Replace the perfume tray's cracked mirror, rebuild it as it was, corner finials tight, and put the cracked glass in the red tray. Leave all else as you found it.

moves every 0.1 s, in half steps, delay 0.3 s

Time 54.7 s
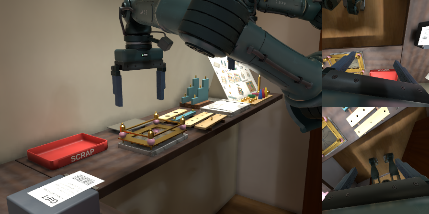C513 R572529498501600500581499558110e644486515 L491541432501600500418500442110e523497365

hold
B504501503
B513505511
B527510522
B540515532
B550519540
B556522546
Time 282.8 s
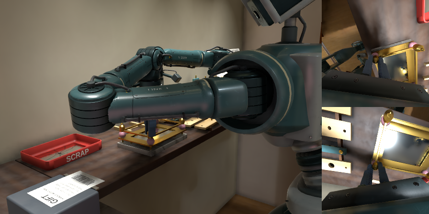C513 R498573510500600500482500402017e562526550 L495572459500600499461501592016e471534390

hold
hold
hold
R500500500500500500515 L500500500500502500516
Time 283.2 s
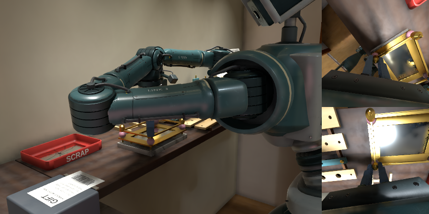C513 R498573511500600500452500412017e562525550 L495572459500600499490501600016e471535391

hold
hold
hold
hold
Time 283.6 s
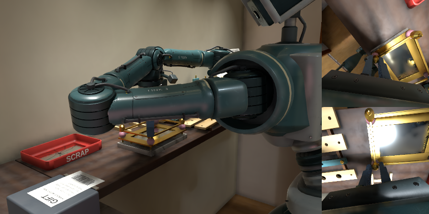C513 R498573510500600500452500412031e562525550 L495572459500600499491501600026e471535391

hold
R500490500 L500490500
R500472500 L500472500e498480502
R502452500e500490498 L500452498e500464500
R506438499e502468496 L501438494e502452498
R526434501500500500528e517456508 L503434475500500500528e508446477
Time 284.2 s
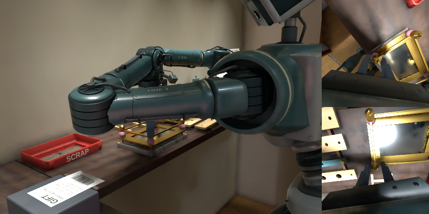C513 R498572511500600500452500412032e562524550 L495571459500600499491501600032e471533391

R557432506e541442526 L506434443e518452444
R580438509e557450538 L509438420e526468423
R585444509e564446535 L511444416
R569464506e555456526 L508464431
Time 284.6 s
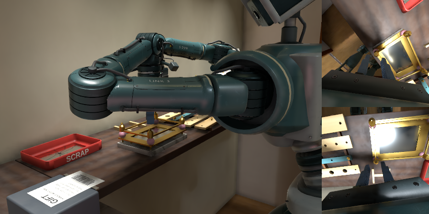C513 R501559511500600500452500412037e565516552 L495558455500600500491500600040e472523386

R549488505 L505490453500500500500
R527506503 L503506473
hold
hold
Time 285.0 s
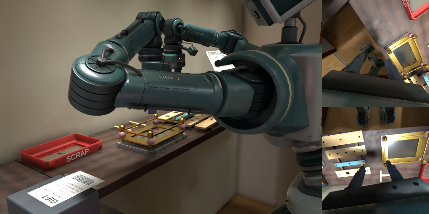C513 R516549513500600500452500412060e577508558 L497548440500600500491500600060e478522372

hold
hold
hold
hold
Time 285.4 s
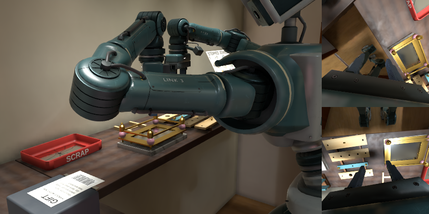C513 R519550513500600500452500412060e578508558 L497549438500600500491500600060e478522371

hold
hold
hold
hold
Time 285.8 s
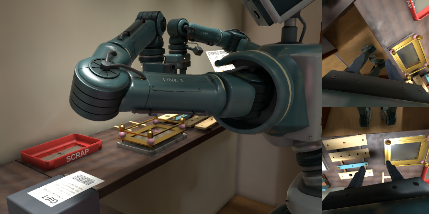C513 R519550513500600500452500412060e577508558 L497549438500600500491500600060e478522371

hold
hold
hold
hold
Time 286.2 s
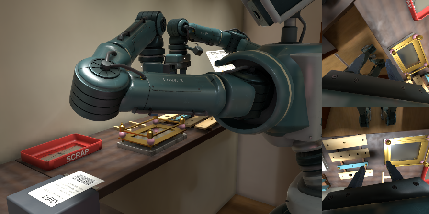C513 R519550513500600500452500412060e577508558 L497549438500600500491500600060e478522371

done
